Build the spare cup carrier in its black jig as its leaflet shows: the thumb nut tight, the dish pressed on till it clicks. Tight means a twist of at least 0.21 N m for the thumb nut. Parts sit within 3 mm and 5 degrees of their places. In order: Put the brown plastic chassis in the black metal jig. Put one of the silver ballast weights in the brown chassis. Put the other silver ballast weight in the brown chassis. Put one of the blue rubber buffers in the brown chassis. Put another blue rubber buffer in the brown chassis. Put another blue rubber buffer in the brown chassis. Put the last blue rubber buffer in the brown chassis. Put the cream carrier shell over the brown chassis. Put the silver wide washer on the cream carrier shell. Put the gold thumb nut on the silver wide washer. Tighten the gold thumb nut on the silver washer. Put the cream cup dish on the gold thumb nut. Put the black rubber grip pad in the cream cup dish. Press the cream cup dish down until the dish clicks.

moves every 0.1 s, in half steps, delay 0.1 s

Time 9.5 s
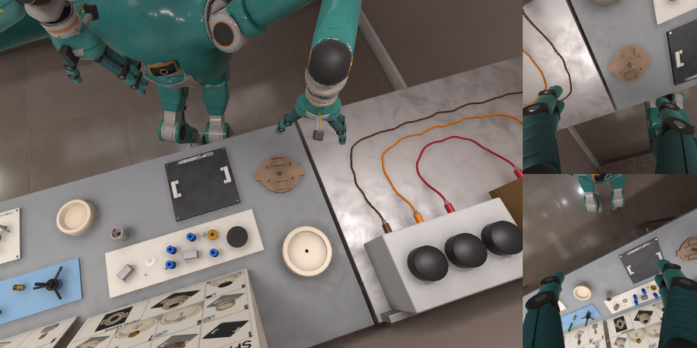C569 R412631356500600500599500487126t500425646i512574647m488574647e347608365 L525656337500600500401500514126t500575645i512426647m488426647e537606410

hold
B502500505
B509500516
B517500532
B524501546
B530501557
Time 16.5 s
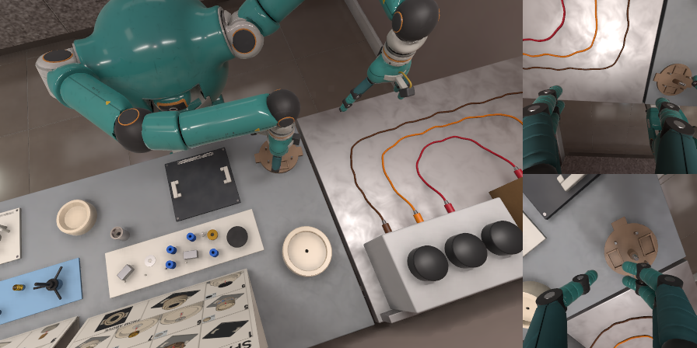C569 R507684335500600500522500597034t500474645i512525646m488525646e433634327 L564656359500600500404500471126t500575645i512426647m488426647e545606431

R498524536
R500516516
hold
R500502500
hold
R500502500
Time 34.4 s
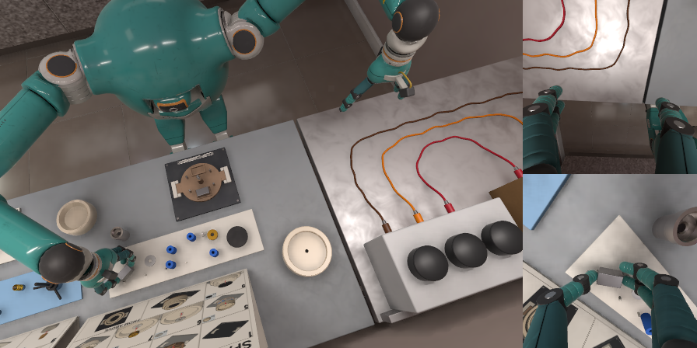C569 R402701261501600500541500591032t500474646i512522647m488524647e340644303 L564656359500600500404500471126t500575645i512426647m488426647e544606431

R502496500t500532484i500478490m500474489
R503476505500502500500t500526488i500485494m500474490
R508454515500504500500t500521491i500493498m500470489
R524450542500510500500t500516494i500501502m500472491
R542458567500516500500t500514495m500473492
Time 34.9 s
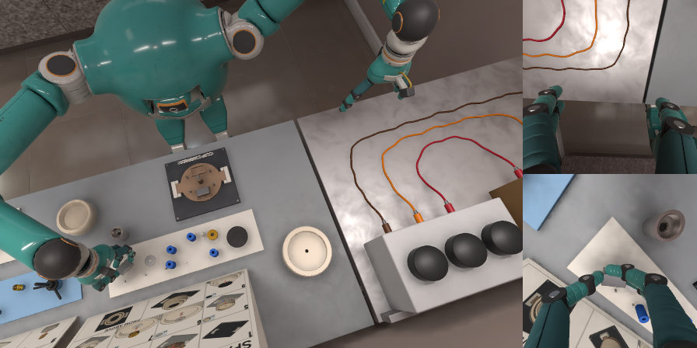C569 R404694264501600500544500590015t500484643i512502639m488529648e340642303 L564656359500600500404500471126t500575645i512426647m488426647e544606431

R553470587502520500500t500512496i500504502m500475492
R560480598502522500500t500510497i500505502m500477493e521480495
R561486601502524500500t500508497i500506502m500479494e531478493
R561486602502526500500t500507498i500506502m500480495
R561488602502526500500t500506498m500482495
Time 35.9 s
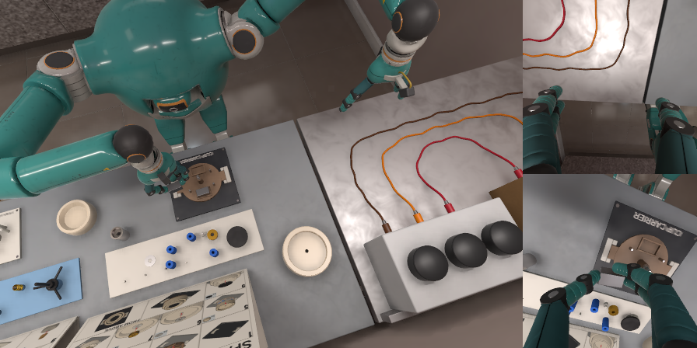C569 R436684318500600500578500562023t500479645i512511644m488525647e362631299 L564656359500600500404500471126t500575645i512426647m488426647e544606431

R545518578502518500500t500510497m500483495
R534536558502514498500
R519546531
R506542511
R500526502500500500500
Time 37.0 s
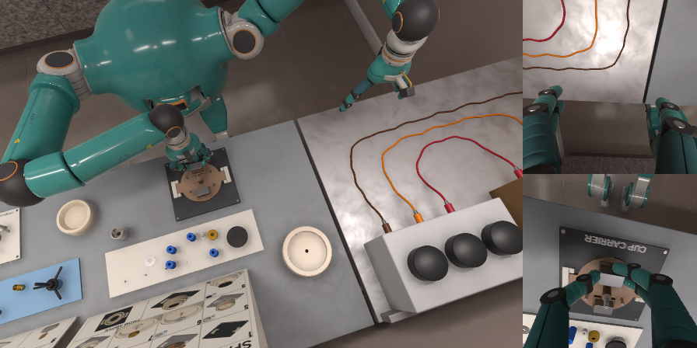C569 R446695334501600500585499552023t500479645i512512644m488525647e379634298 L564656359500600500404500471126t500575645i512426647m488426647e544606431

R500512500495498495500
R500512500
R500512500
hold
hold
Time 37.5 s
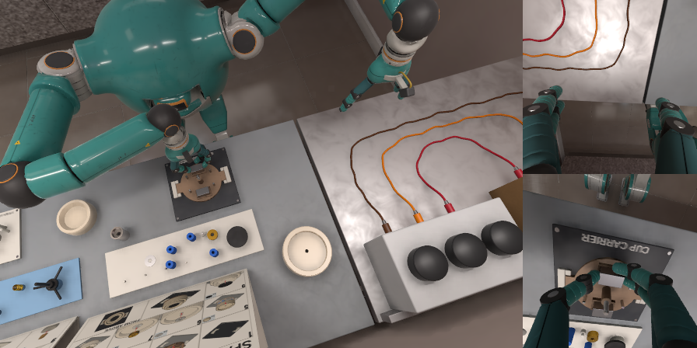C569 R446698333505600496585498553023t500478646i512512644m488525647e379635298 L564656359500600500404500471126t500575645i512426647m488426647e544606431

R500500500
hold
Rt500508498m500487497
R500500500500498500500t500503499m500496499
Rt500499500i500501500m500501500
Rt500498500i500502500m500502500
R500500500500502500500t500497500i500504500m500503500
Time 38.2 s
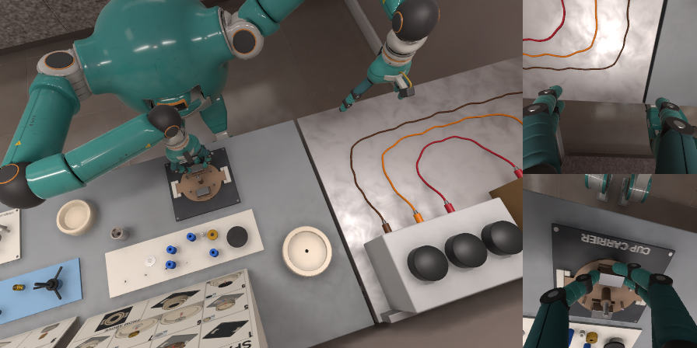C569 R446698333505600496584498554024t500478646i512512644m488526647e379636298 L564656359500600500404500471126t500575645i512426647m488426647e544606431

Rt500496500i500505501m500504500
R500496500t500494500i500511502m500504500
R500478498500496500500t500496500i500511502m500501499e497484504
R500458490500492500500i500510502m500499499e487474504
R499450469500482500500m500498499e479476505
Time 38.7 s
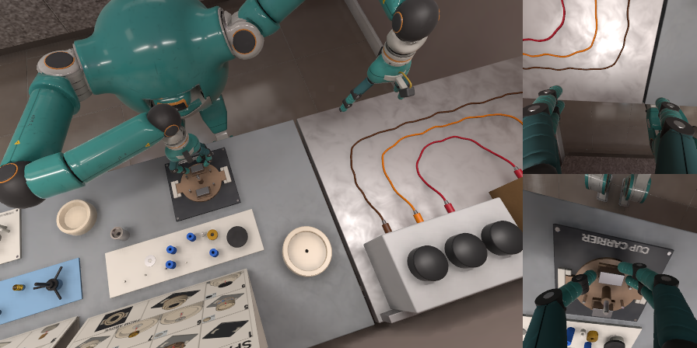C569 R446696333505600496584498554037t500471646i512521645m488530647e378634298 L564656359500600500404500471126t500575645i512426647m488426647e544606431

R500452445502474502500i500504501e469484501
R500466423502466502500m500499500
R500480407502460502500
R499492399499456504500
R500498397499454504500
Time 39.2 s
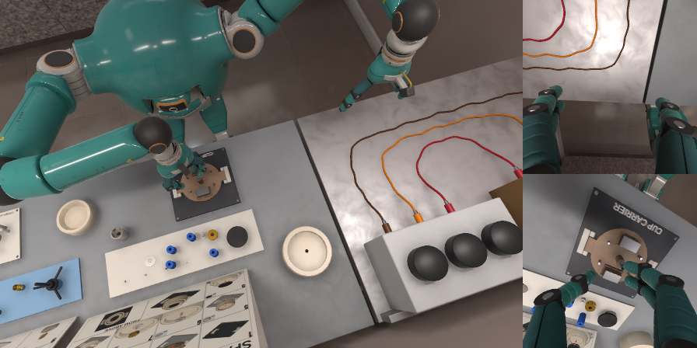C569 R445686317504600499567498574040t500471646i512527647m488528647e371632298 L564656359500600500404500471126t500575645i512426647m488426647e545606431

R502502397499454504500
R501506401497458504500e502510498
R499516413498464502500e509510497
R499526427498470502500e510516498
R501534452498478502500
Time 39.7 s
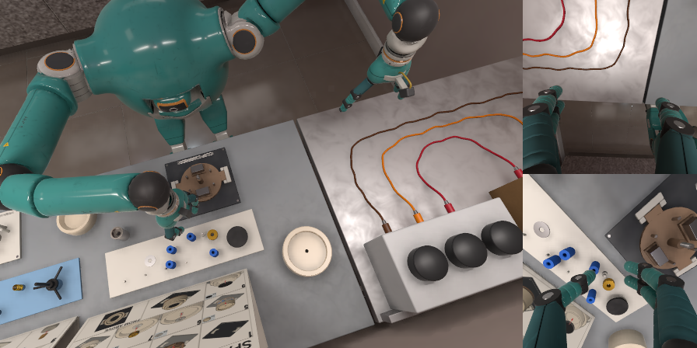C569 R445687290501600501533499594040t500471646i512528647m488528647e371637297 L564656359500600500404500471126t500575645i512426647m488426647e545606431

R502534476498488500500
R501520492
R500506498500498500500
R500500500
hold
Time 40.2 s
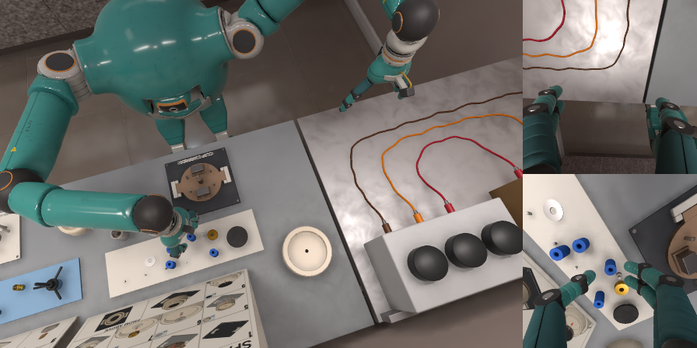C569 R445693283500600500522499597040t500471646i512528647m488528647e372641297 L564656359500600500404500471126t500575645i512426647m488426647e545606431

Rt500505500i500495500m500496500
R500504500t500506500m500495500
R500508498498502500500i500495500m500495500
R500514498t500505500i500495500m500495500
R500520500500500502500t500503499i500497499m500498499
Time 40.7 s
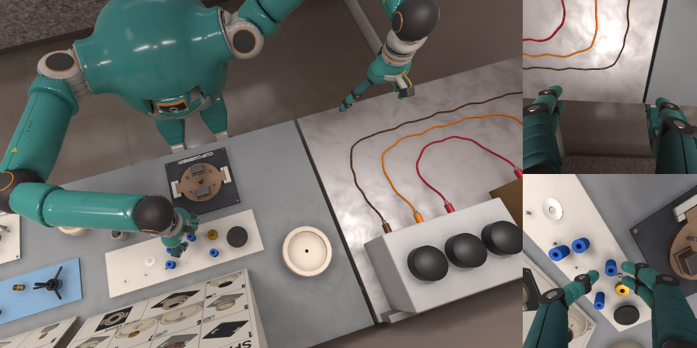C569 R446694282500600500523500597030t500477646i512523647m488524647e372641297 L564656359500600500404500471126t500575645i512426647m488426647e545606431

R500522500t500510497i500493498m500493498
R500520500t500503499i500498499m500498499
R500512500t500506498i500495499m500496499
R500504500t500496501i500502501m500501501
hold
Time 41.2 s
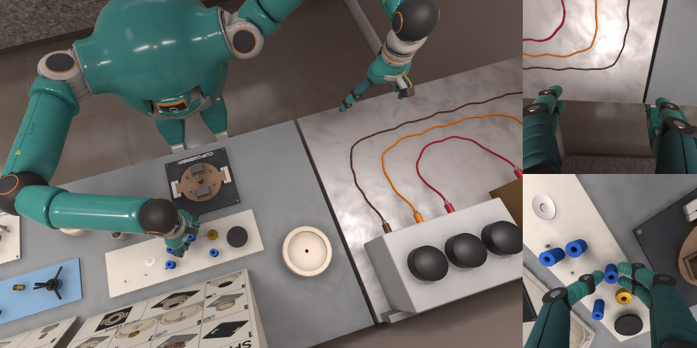C569 R445699282500600500523500597017t500484644i512517645m488519645e373644296 L564656359500600500404500471126t500575645i512426647m488426647e545606431

Rt500495502
Rt500502501i500497501m500498501
Rm500496500
Rt500505500i500495500
Rt500505500i500495500m500495500
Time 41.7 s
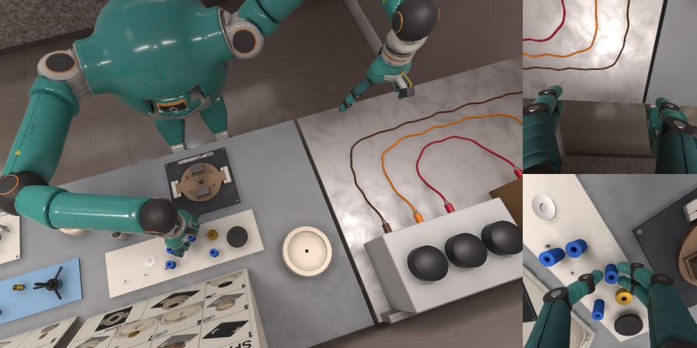C569 R445699282500600500523500597018t500482645i512517647m488518646e373644296 L564656359500600500404500471126t500575645i512426647m488426647e545606431

Rm500495500
Rt500501500i500499500m500501500
Rt500509496i500493497m500493497
Rt500518491i500487494m500487494
R500498500
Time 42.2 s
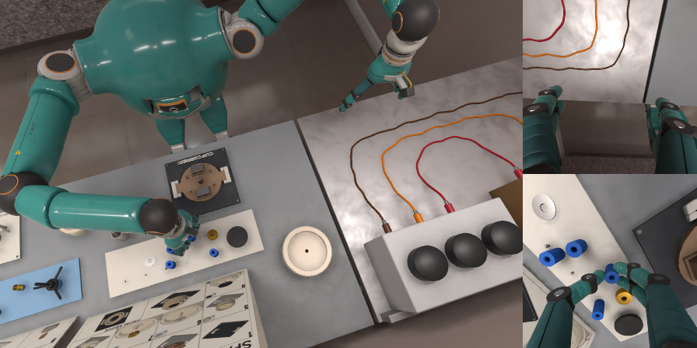C569 R445699282500600500523500597011t500486645i512512646m488516646e373644296 L564656359500600500404500471126t500575645i512426647m488426647e545606431

R500482502500498500500t500511496i500492497m500489497
R500464510500494500500m500489496
R498462538500482500500t500510496i500492497
R494468566500470500500
R493476584500460500500e490482502
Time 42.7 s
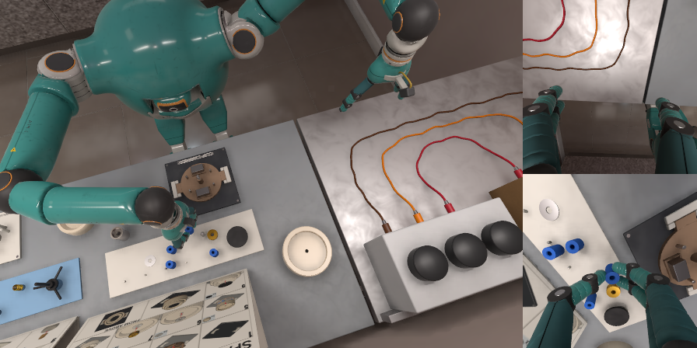C569 R445692288500600500513500599009t500487645i512511646m488515646e372641297 L564656359500600500404500471126t500575645i512426647m488426647e545606431

R492486590500454500500t500510496i500494498m500491497e491484503
R492494590502456500500t500509496e498492500
R493500582502462500500t500511495i500493497m500490496e504498501
R497508562502474500500t500512495i500492497m500489496e506502499
R498512540502486500500t500510495i500493497m500490496
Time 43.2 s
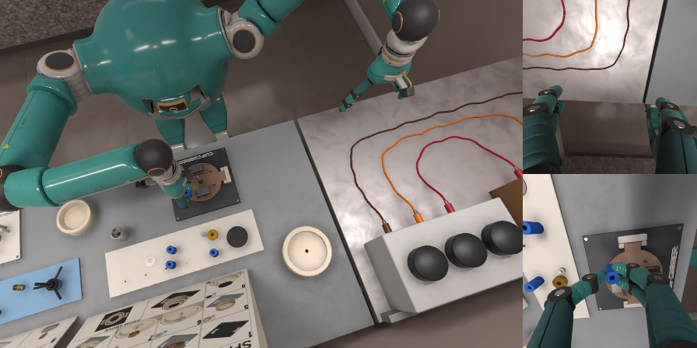C569 R443690311500600499475501597009t500487645i512511646m488515646e370638297 L564656359500600500404500471126t500575645i512426647m488426647e545606431

R499510518t500508497i500494498m500491497
R499504504
hold
Rt500509496
hold
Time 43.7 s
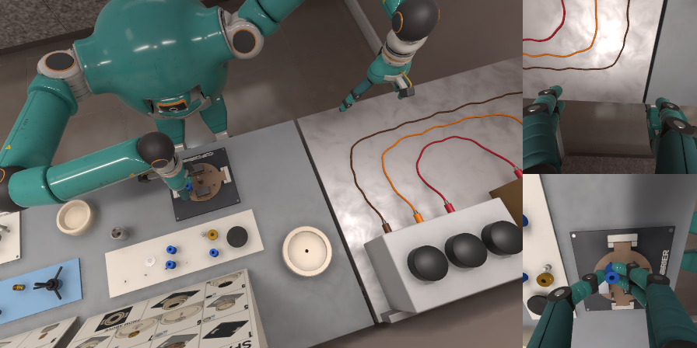C569 R443692315500600500471500596009t500487645i512511646m488515646e371639297 L564656359500600500404500471126t500575645i512426647m488426647e545606431

R498502498504500501500
R498506498506500499500
R498512498506500499500
R498518498
R498522498
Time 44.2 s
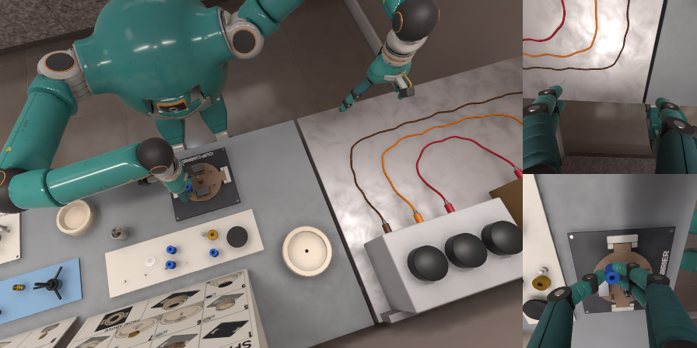C569 R443693315500600504471496596009t500487645i512511646m488515646e370640297 L564656359500600500404500471126t500575645i512426647m488426647e545606431

R500522500
R500514502
R500504500
hold
hold
R500500500500498498500t500506498i500496499m500493498
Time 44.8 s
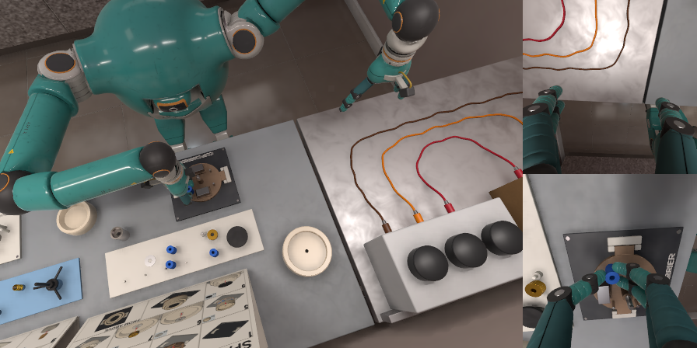C569 R442697314500600504471496596009t500487645i512512646m488515646e370643296 L564656359500600500404500471126t500575645i512426647m488426647e545606431

Rt500502499i500499499m500498499
R500500500500500500500t500499500i500501500m500501500
Rt500498500i500502500m500502500
Rt500497500i500503500m500503500
R500496500t500496500i500504500m500504500
R500478498i500504500m500504500
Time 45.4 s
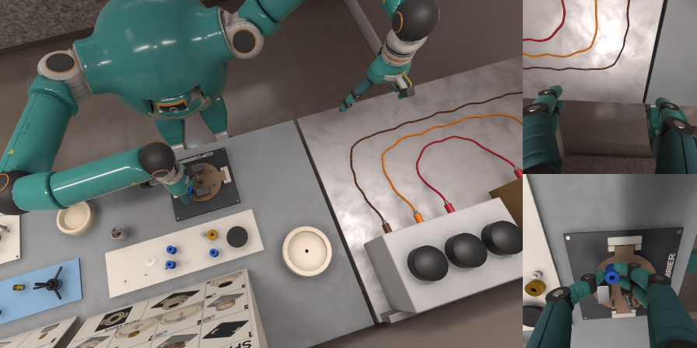C569 R442697314501600504471496596014t500485645i512513646m488517647e369643296 L564656359500600500404500471126t500575645i512426647m488426647e545606431

R503462490t500497500i500505500m500502500
R518464464t500498500
R530476436t500498500
R539490417498500502500e534494501
R543498407496500501500e540498502
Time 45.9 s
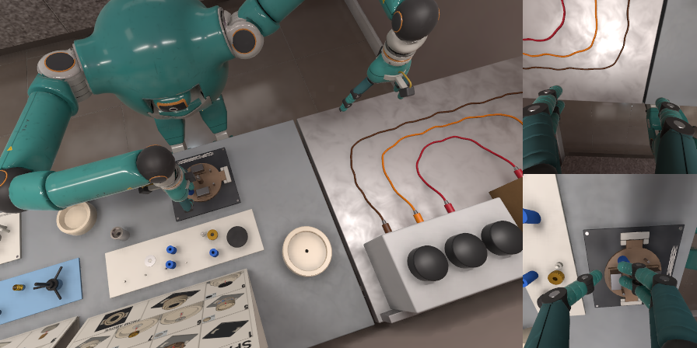C569 R446690307501600504471496595022t500480645i512519646m488520647e372640297 L564656360500600500404500471126t500575645i512426647m488426647e545606431

R543502405496500499500e544502503
R543506405496500499500e548504505
R542508409494500499500e558502507
R537510419
R528516439
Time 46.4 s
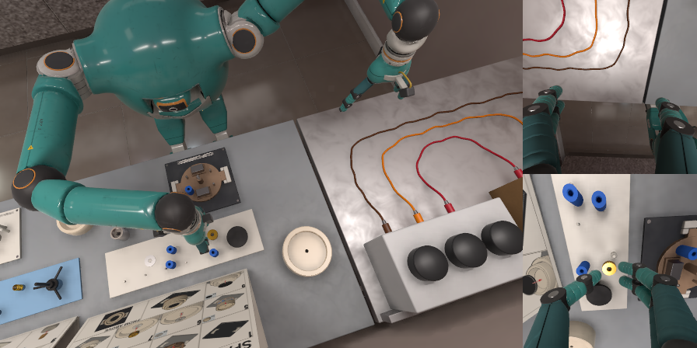C569 R458690281500600502471498596023t500479645i512520646m488520647e386640298 L564656359500600500404500471126t500575645i512426647m488426647e545606431

R518518460
R509514479
hold
hold
hold
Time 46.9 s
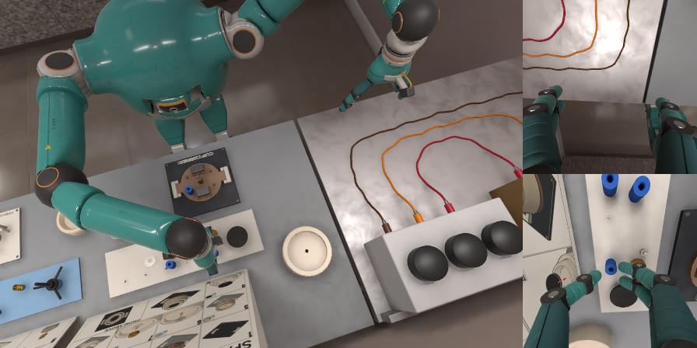C569 R462693272500600501471499596023t500479645i512520646m488520647e393642299 L564656359500600500404500471126t500575645i512426647m488426647e545606431

R500510500498500502500
R500522498
R500528500
R500524500
R500516500
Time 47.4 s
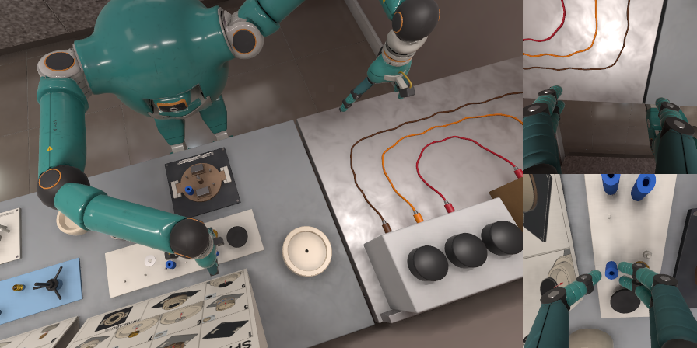C569 R462697272500600500471500596023t500479645i512520646m488520647e393644299 L564656359500600500404500471126t500575645i512426647m488426647e545606431

hold
hold
hold
Rt500504500i500496500m500495500
hold
Rm500495500
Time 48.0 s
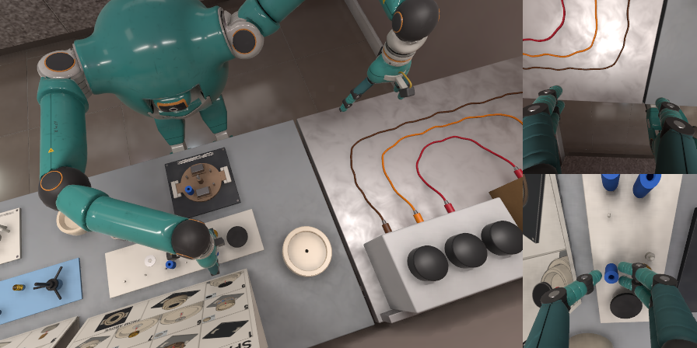C569 R462699272500600500471500596020t500481645i512518646m488519647e393645299 L564656359500600500404500471126t500575645i512426647m488426647e545606431

Rt500504500i500496500m500495500
Rt500504500i500496500m500496500
Rt500504498i500497499m500496498
Rt500513494i500491496m500489495
Rt500515493i500490496m500488495
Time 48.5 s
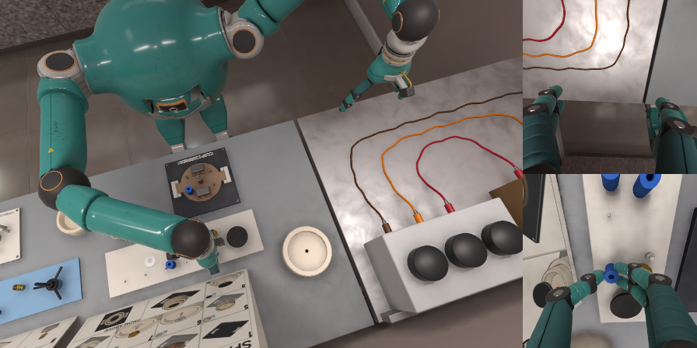C569 R462699272500600500471500596012t500485645i512514646m488514647e393645299 L564656359500600500404500471126t500575645i512426647m488426647e545606431

R500490502t500515493i500490496m500487495
R499470508
R500460528t500514494i500490497m500486495
R499466561i500490496
R495476584e474482496
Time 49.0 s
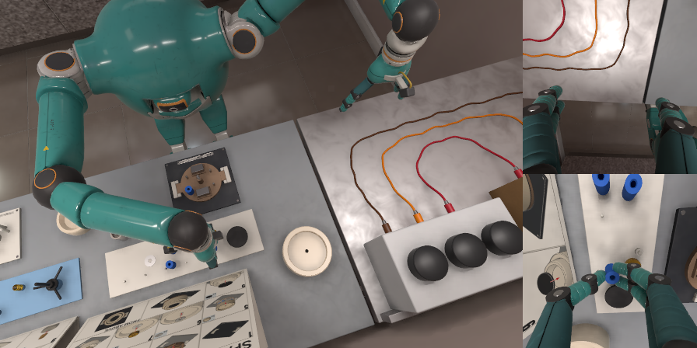C569 R462693276500600500471500596009t500487644i512512645m488514646e392643299 L564656359500600500404500471126t500575645i512426647m488426647e545606431

R493484598e472478498
R494492604t500515493i500490496m500485494
R495494609t500517492i500488495m500484493
R494498604t500519491i500487494m500483492
R495498596
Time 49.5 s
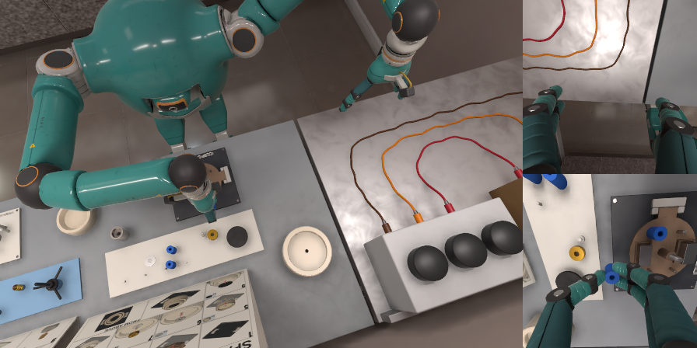C569 R460690304500600499471501596009t500487644i512512645m488514646e387639298 L564656359500600500404500471126t500575645i512426647m488426647e545605431

R496504578t500518492i500488495e510492502
R497512556t500515493i500490496m500485494
R499512532t500513494i500492497m500487495
R500506514t500511495i500494497m500488495
R499504504
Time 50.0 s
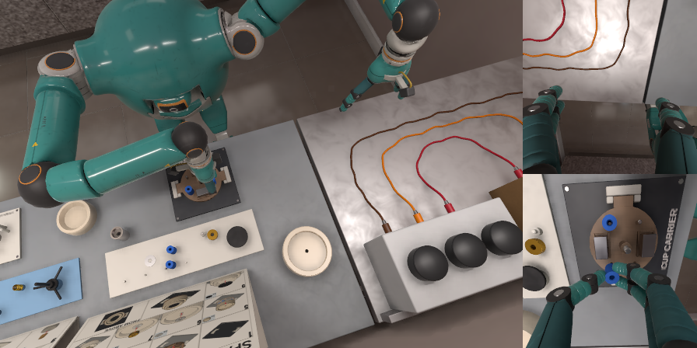C569 R459691320500600499471501596009t500487644i512512645m488514646e388638299 L564656360500600500404500471126t500575645i512426647m488426647e544606431

hold
hold
R500502498504500501500
R501506496508500499500t500512495i500492498
R501512496508500499500
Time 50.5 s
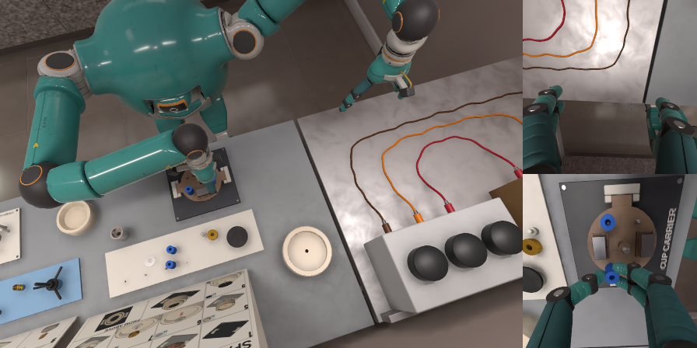C569 R459692320500600502471498596009t500487644i512512645m488514646e388639299 L564656360500600500404500471126t500575645i512426647m488426647e544606431

R501516496
R500522498502500498500
R500522500
R500514500500500500500
Rt500511495i500493497m500488495
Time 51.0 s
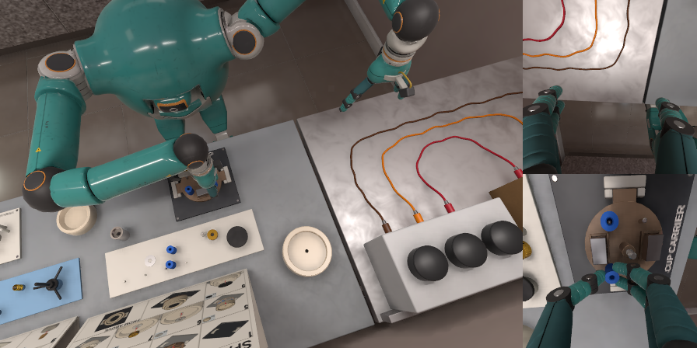C569 R459697320500600505471495595009t500487644i512512646m488514646e387643298 L564656359500600500404500471126t500575645i512426647m488426647e544606431

Ri500494497m500489495
Rt500510496
Rt500508497i500496498m500492497
Rt500503499i500498500m500497499
R500500500500498500500t500499500i500501500m500501500
Rt500498500i500502500m500502500
R500500500500502500500t500497500i500503500m500503500
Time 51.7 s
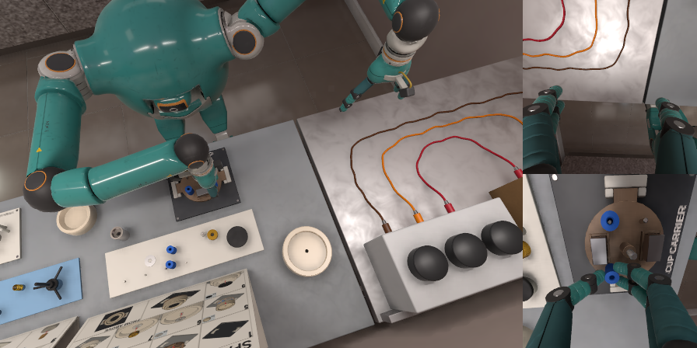C569 R460697320500600505470495595012t500485645i512513646m488515646e387643298 L564656359500600500404500471126t500575645i512426647m488426647e544606431

Rt500496500i500504500m500503500
R500494500t500497500m500503500
R498474498i500503500
R495454491500498500500t500499500i500503500m500502500
R481452467500492500500t500498501i500502501
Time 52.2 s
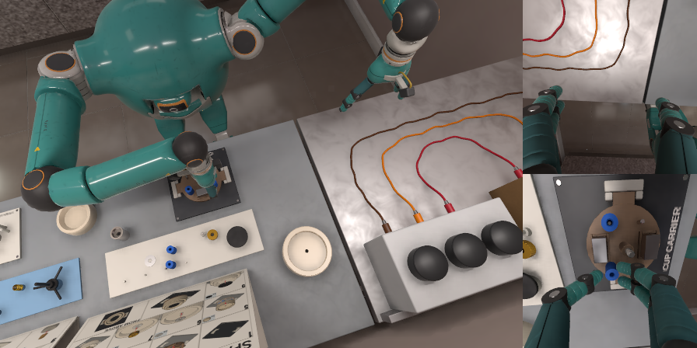C569 R459693319500600505471496595020t500481645i512517646m488519646e387642298 L564656359500600500404500471126t500575645i512426647m488426647e544606431

R463464436498486500500i500502501
R451484413498480500500e446496494
R444502402496478501500t500499500e442504495
R441510398496476501500e440504497
R441510396496474499500
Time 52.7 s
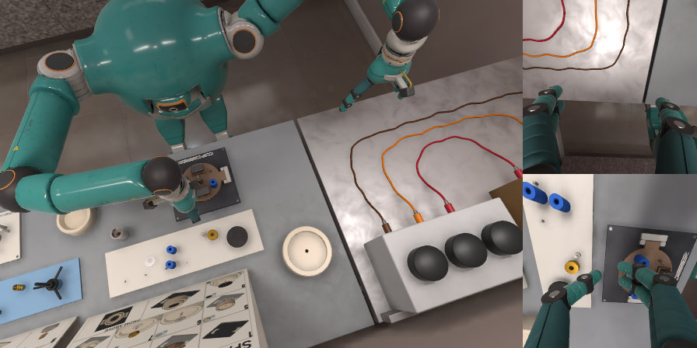C569 R448687298500600503455497590023t500479645i512520647m488520647e376640297 L564656359500600500404500471126t500575645i512426647m488426647e544606431

R444514400496478499500
R449514411496482499500
R460520433496486499500
R475522454498492500500
R489514478498496500500
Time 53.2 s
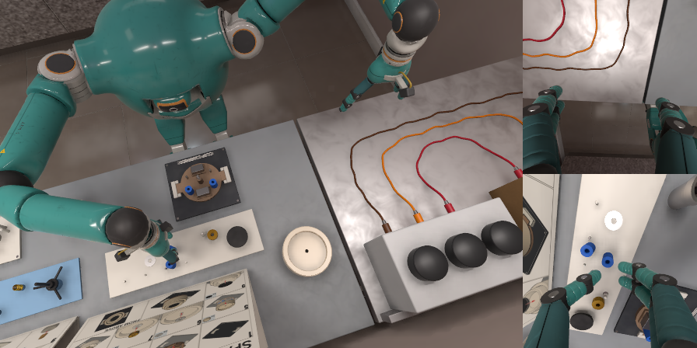C569 R434692275500600501441500580024t500479645i512520647m488520647e364643297 L564656359500600500404500471126t500575645i512426647m488426647e545606431

R497504493
hold
hold
R502510502
R501522504
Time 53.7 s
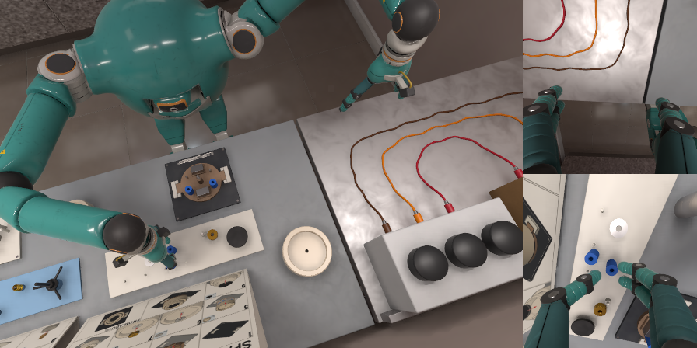C569 R433693274500600500440500580024t500479645i512520647m488520647e363644297 L564656359500600500404500471126t500575645i512426647m488426647e545606431

R502528502
R502526500
R500518500
hold
hold
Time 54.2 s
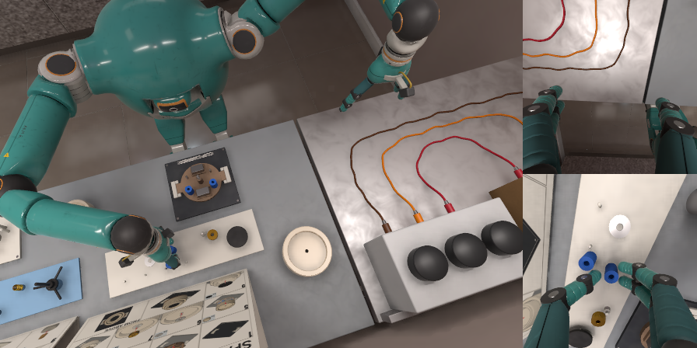C569 R434699274500600500440500580024t500479645i512520647m488520647e363647296 L564656359500600500404500471126t500575645i512426647m488426647e545606431

hold
Rt500505500i500495500m500495500
hold
Ri500495500
Rt500505500i500495500m500495500
Rt500507497i500494498m500494498
Rt500515493i500489495m500488495
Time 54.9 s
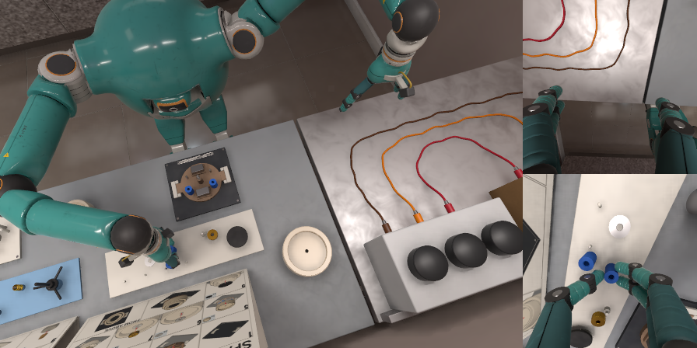C569 R434699274500600500440500580014t500484645i512515647m488515647e363647296 L564656359500600500404500471126t500575645i512426647m488426647e545606431

Rt500516492i500488494m500487494
Rt500514494i500489496m500488496
R501488504m500489496
R502466510
R505456533e502472502
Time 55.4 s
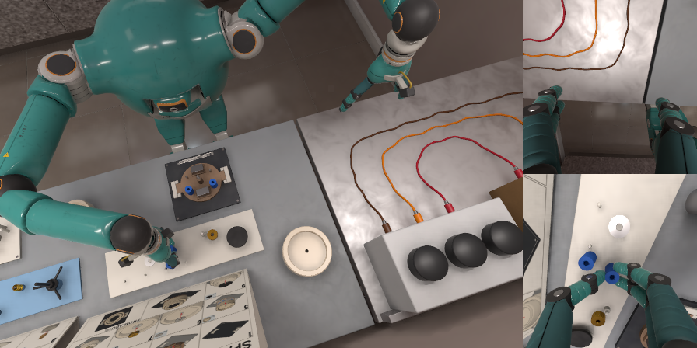C569 R434698274500600500440500580009t500487644i512513646m488513646e363646296 L564656359500600500404500471126t500575645i512426647m488426647e545606431

R508462566502500502500e497472504
R510472593
R514480607
R513486611t500516493i500487495m500487495
R515488614t500517492i500486494m500486494e518482499
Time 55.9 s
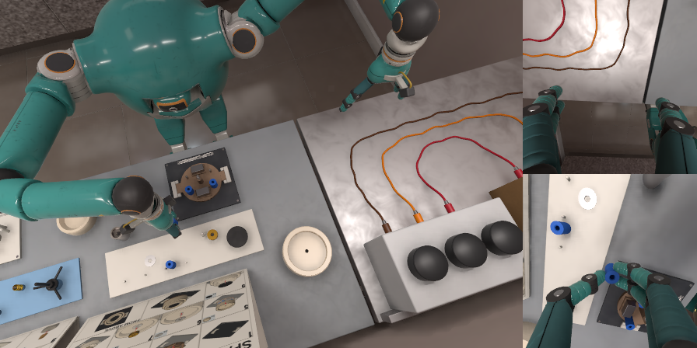C569 R436689294499600500440500580009t500487644i512513646m488513646e363641297 L564656359500600500404500471126t500575645i512426647m488426647e545606431

R514490609
R512496603t500516493
R512508583
R508522552
R502524527
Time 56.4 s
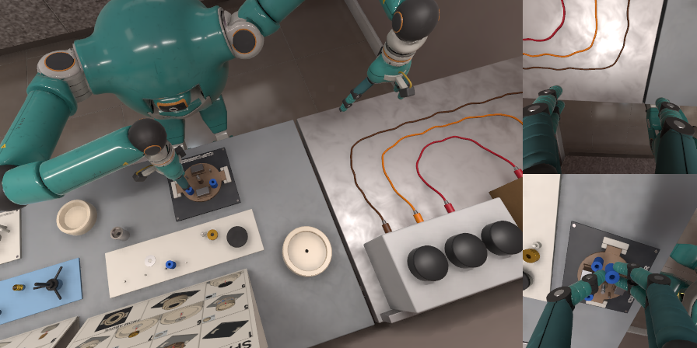C569 R440688322499600499440500580009t500487644i512513646m488513646e370638297 L564656360500600500404500471126t500575645i512426647m488426647e545606431

R500514510
Rt500515494i500487495m500487495
hold
hold
R500504500502500502500t500514493i500488495m500489495
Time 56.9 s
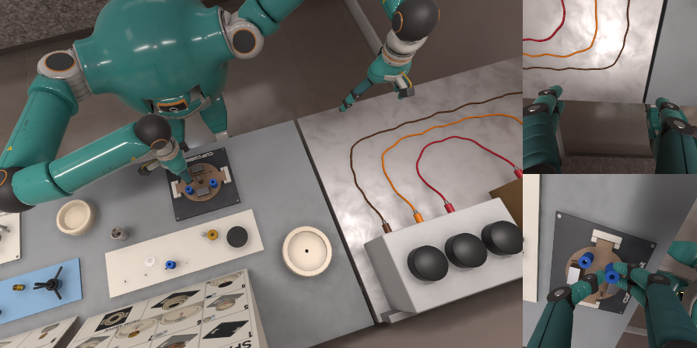C569 R440691325499600500440499580009t500487645i512513646m488513646e372639297 L564656359500600500404500471126t500575645i512426647m488426647e545606431

R500508500505500507500t500513494i500489496m500489496
R502514500m500490496
R502520500502500502500t500512495i500490496
R500522500
R500522500
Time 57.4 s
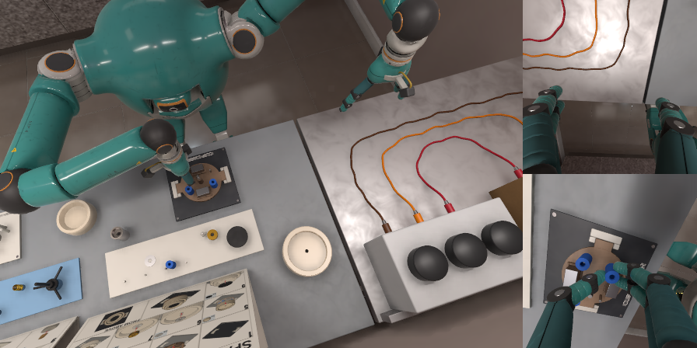C569 R440694325496600503440495580009t500487645i512513646m488513646e373641297 L564656359500600500404500471126t500575645i512426647m488426647e545606431

R500514500
hold
hold
Rt500506498i500495498m500495498
R500500498500498500500t500501500i500499500m500499500
